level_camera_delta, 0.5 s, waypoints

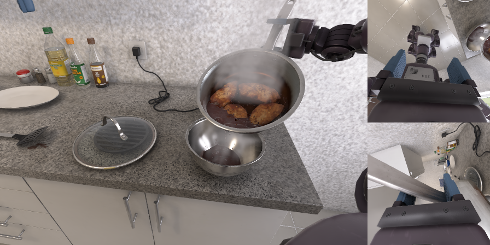R 250 119 608, -82 0 57, -4 100 -6, 61. L -197 9 189, 0 100 0, 80 0 60, 94. Camera 1342, 0 58 82, 100 0 0

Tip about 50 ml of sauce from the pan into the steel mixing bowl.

R520534525476501518491 L500499499500500500500
